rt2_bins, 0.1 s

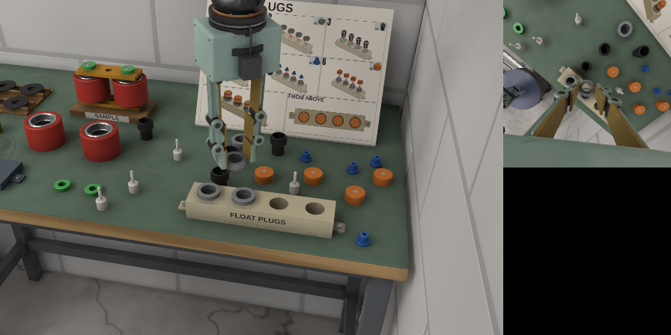R 724 -405 122, 0 2 -100, 58 -82 -1, 42. Base. Camera -65 -571 661, 80 14 -58, 18 -98 2

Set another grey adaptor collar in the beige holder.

0 122 113 125 128 128 128 204 128 128 128
